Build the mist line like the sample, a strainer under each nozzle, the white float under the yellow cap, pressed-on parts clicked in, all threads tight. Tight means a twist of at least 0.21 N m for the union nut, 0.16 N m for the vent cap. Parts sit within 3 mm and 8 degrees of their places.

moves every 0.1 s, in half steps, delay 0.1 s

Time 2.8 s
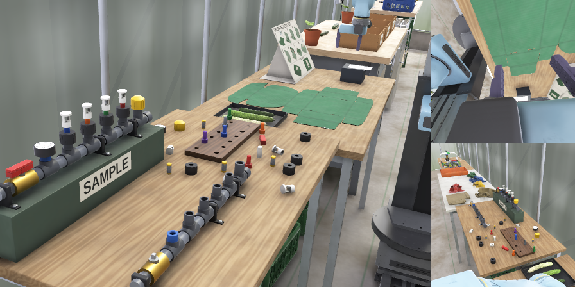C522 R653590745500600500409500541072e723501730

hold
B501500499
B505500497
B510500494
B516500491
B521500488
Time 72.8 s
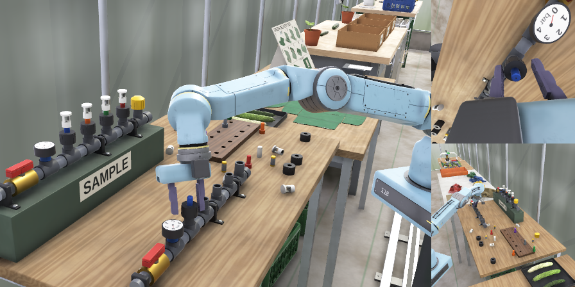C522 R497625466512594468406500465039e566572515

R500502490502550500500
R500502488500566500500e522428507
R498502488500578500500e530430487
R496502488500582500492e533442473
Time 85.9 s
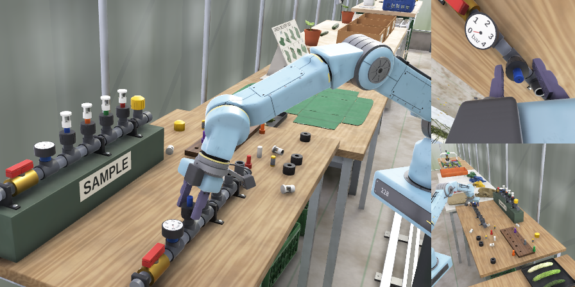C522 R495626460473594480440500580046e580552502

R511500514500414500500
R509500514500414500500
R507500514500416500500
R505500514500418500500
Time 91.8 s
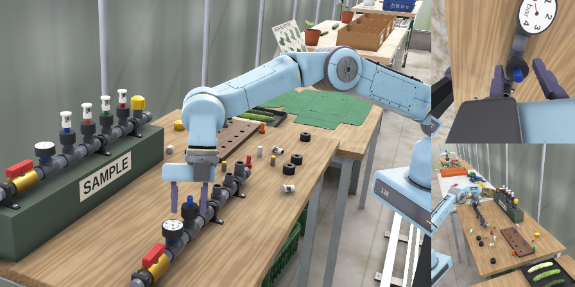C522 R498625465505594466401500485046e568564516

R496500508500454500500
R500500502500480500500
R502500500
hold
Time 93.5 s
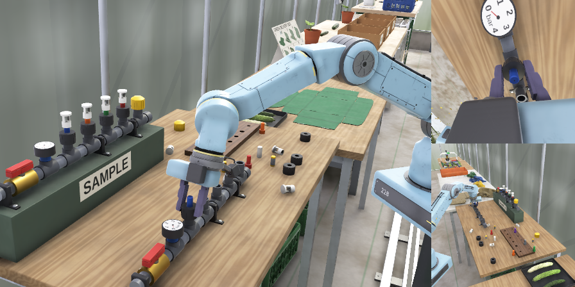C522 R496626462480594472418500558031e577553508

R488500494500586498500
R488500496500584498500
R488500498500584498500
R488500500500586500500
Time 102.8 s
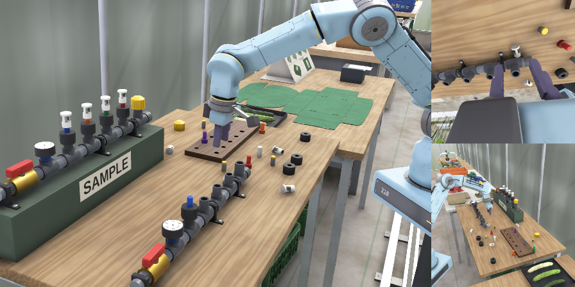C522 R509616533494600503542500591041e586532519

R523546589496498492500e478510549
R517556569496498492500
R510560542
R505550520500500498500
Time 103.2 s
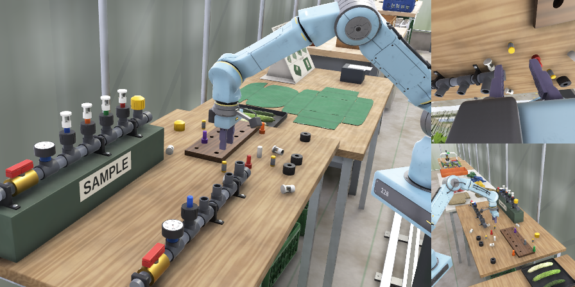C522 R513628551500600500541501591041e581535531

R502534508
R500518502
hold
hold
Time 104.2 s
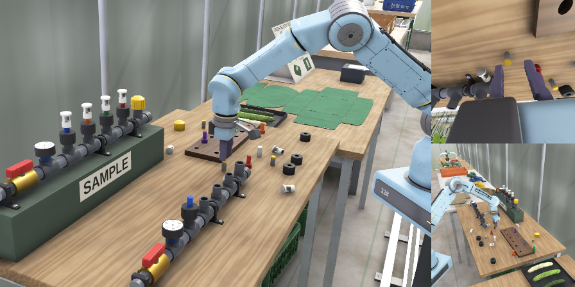C522 R514634552500600500541500591027e579538531

R500516502
R500514504
R502508502
hold
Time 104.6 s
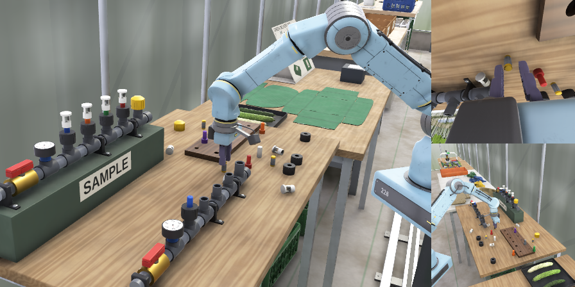C522 R514638552500600500541500591025e577540531

R500500500
hold
R500500502500500500485
hold
R500500500
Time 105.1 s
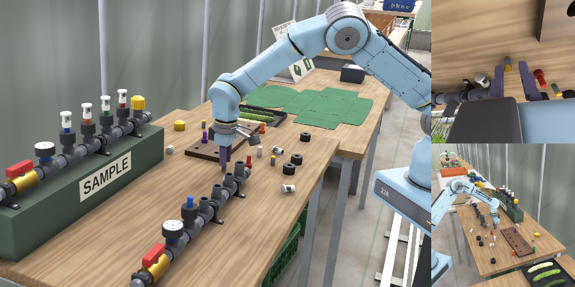C522 R514638552500600500541500591023e577540531

hold
R500498500
R500488500
R500472498
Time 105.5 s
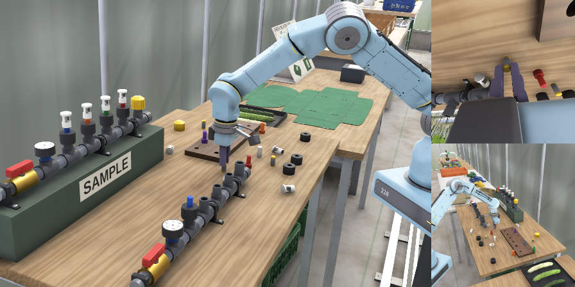C522 R514637552500600500541500591012e578539531

R497448486
R493432468
R488430438
R485442413
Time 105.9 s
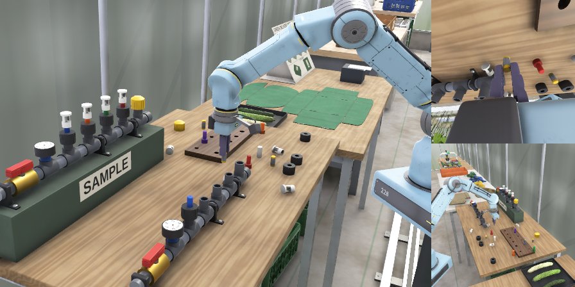C522 R513627548500600500541500591012e581535530

R480458393
R480472387
R480480385500502500500
R480482387
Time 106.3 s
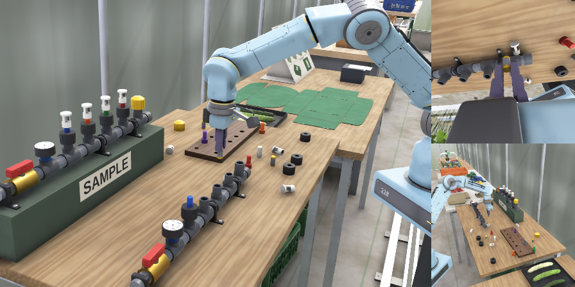C522 R509617527500600500541500591012e584535519

R478484387500500500500
R478484387
R480486389
R482490393
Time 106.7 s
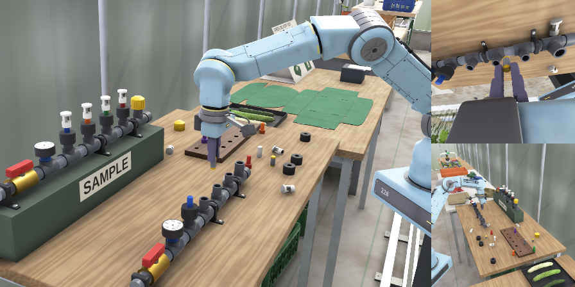C522 R504613502500600500542500591012e583542509

R485502411
R487510432
R490516460
R495518482
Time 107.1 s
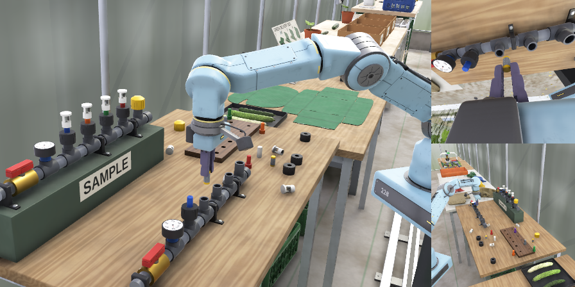C522 R500613482500600500542500591012e579554501

R498512496
R500504500
hold
hold
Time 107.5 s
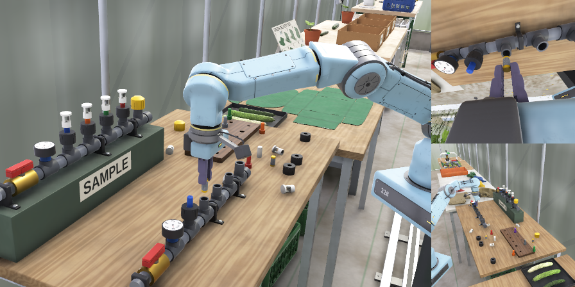C522 R500616479500600500542500591012e578557501

hold
R500500500
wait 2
R500512500
R498526502498500500500
R498534500
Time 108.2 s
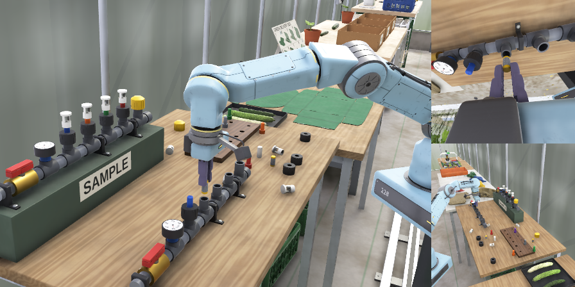C522 R499618479500600499542501591012e578557500

R500534502
R500530500
R500524500
R500514500
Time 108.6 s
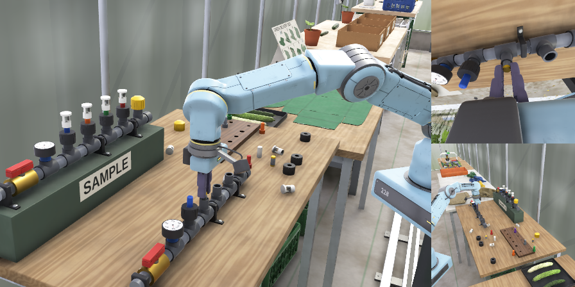C522 R499624480500600499542501591012e577558500

hold
hold
R500500500500500500513
hold
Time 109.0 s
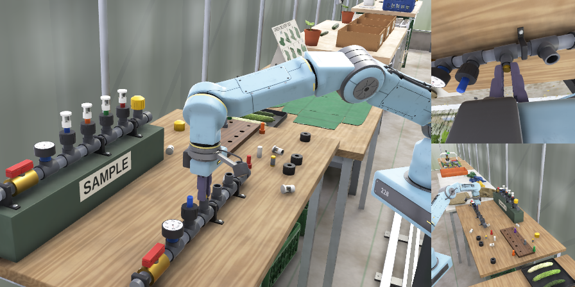C522 R499625480500600499542501591012e577559500

hold
hold
R500498498
R500488498
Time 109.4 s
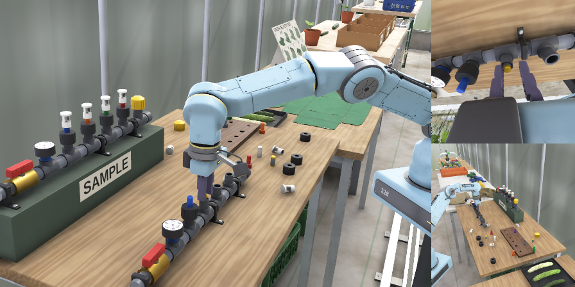C522 R499625480500600499542501591025e577559500

R500478502
R513468524
R530468551e530432509
R545476574e541416516
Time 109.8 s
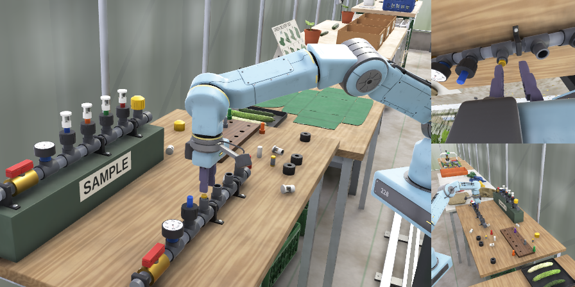C522 R501620483500600499542501591025e579555501

R552490590e541418526
R554496598
R558498602
R558500604
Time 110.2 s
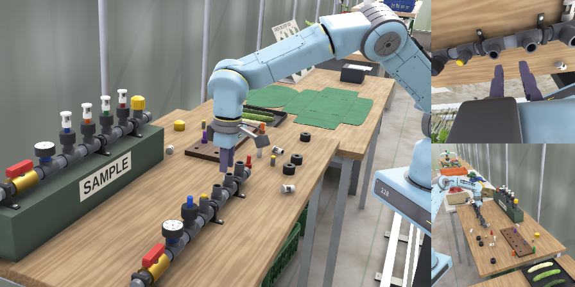C522 R513618503500600499542501591025e588537506

R558500602
R558498602
R558500602
R556500602
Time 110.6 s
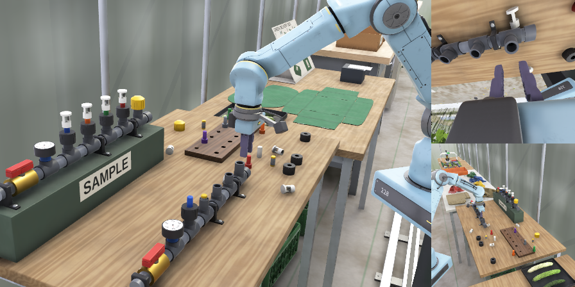C522 R526618525500600499542501591025e595525517

R558500602502500500500
R558502600
R558506600502500498500
R554522596
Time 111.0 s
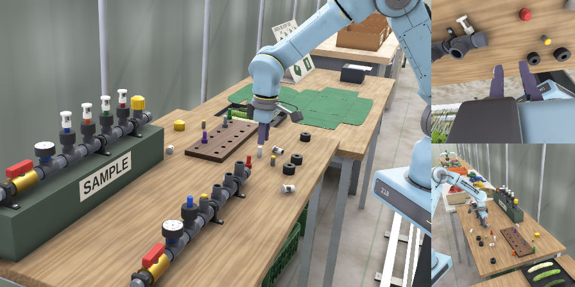C522 R541619550500600500541500591025e601516531

R547538586
R534550561
R521556535
R509546514
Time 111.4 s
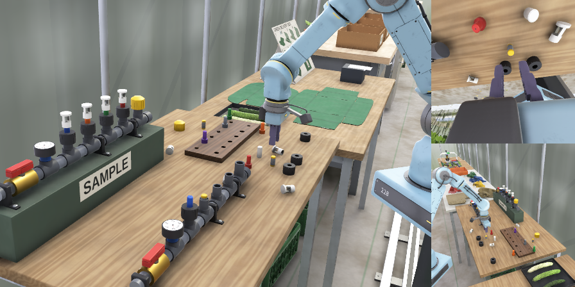C522 R549629564500600500541500591025e597517539

R502530506
R500514500
R500504500
hold
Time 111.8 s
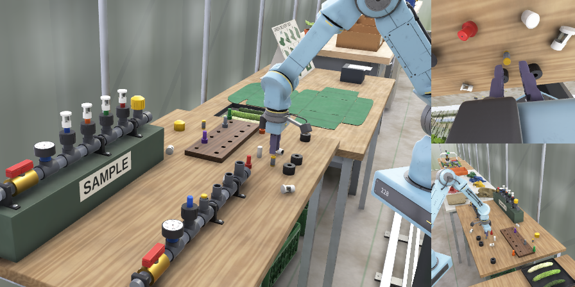C522 R549633565500600500541500591025e595519539

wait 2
R500506498
R498514498
R498516498
R500516498
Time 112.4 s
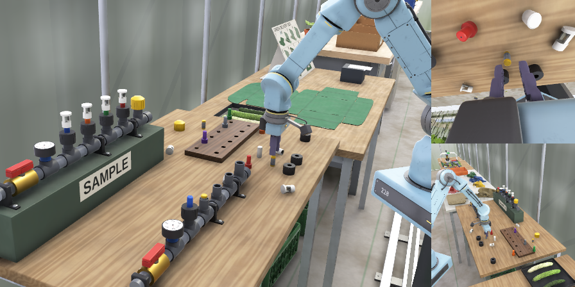C522 R549634565500600500541500591025e594520540

R502514500
R502514502
hold
R500504502
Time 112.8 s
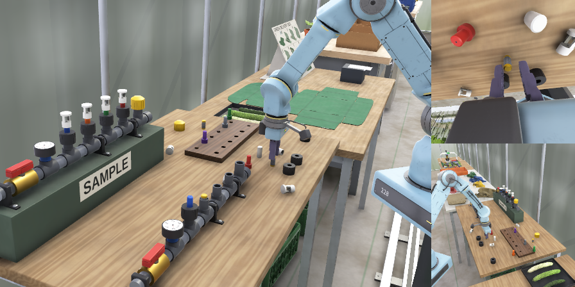C522 R549638565500600500541500591025e592522540

hold
R500500500
R500500498502500502485
R500500500
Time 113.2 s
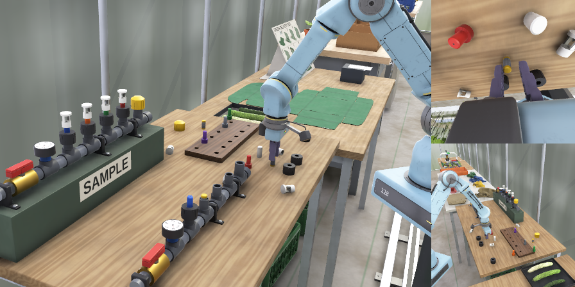C522 R549638565500600500541500591025e592522540

R500500500500500500500
hold
R500498500
R500488500
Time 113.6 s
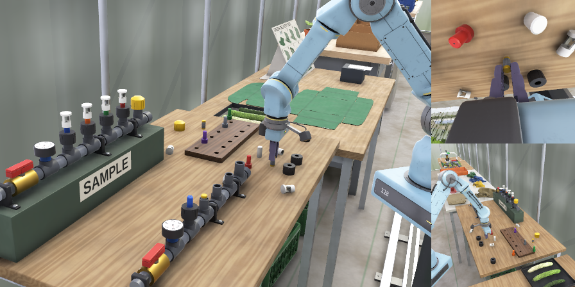C522 R549638565500600501541500591012e592522540

R500472498500500500497
R498446492
R491426484
R477420463
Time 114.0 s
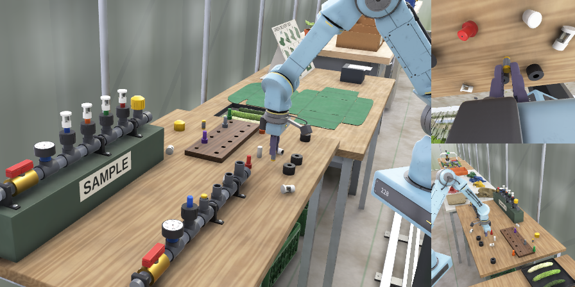C522 R549629564500600500541500591012e599517538

R462424439
R451444418e512498451
R446466408e496512448
R442482402e484522449
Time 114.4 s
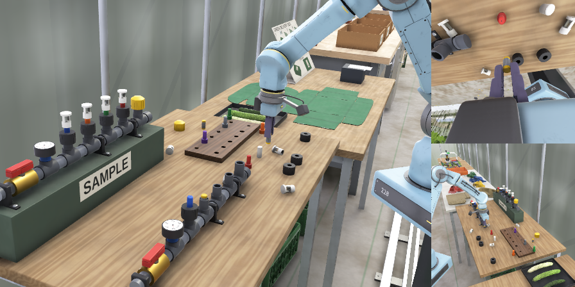C522 R541616552500600501542500591012e603515531

R440490400
R440492400
R440492398
R442492400
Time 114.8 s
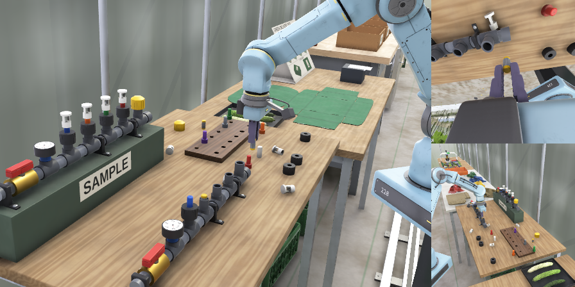C522 R528612530500600501541499591012e598521520

R442494400
R442496402
R446500410
R455510424
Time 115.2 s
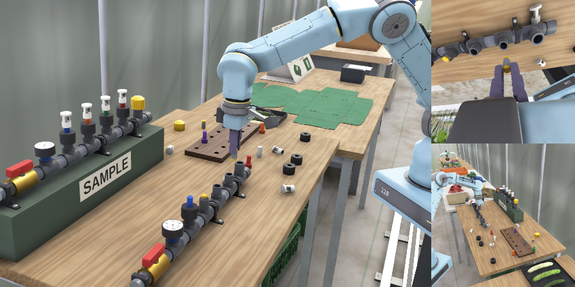C522 R515611508500600501541499591012e592531510

R466518441
R479522467
R492520488
R498512498
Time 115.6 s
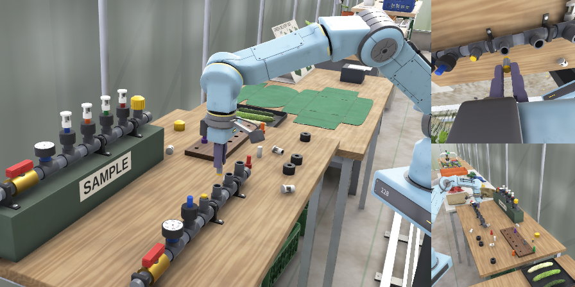C522 R507615495500600501541499591012e585541505

hold
hold
hold
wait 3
R498512502498500500500
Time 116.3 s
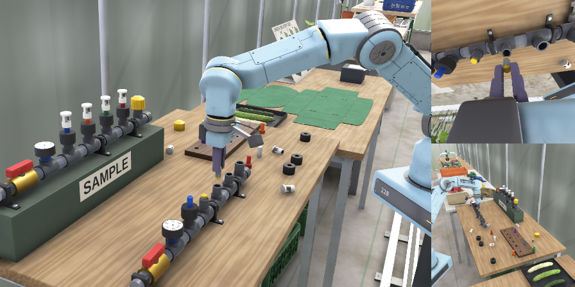C522 R507616495500600501541500591012e585542505

R498526502496500502500
R500534502
R500534500
R500532500
